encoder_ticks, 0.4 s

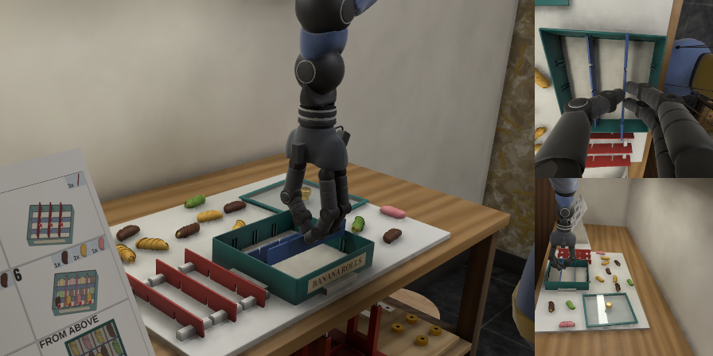R joints 108 25 -123 123 -60 3 5, 584 -69 87, -5 1 -100, -100 2 5, 0, tips 0 -10 176, 15 10 178, -15 10 177. Torso joints 662. Base. Camera -30 718 533, 63 -69 -34, -72 -69 5
3276,2328,648,3446,1368,2084,2102,0,0,-10,176,15,10,178,-15,10,177,662,0,0,2048

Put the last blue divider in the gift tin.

3270,2323,645,3443,1367,2080,2097,0,0,11,165,15,-6,170,-15,-5,170,662,0,0,2048
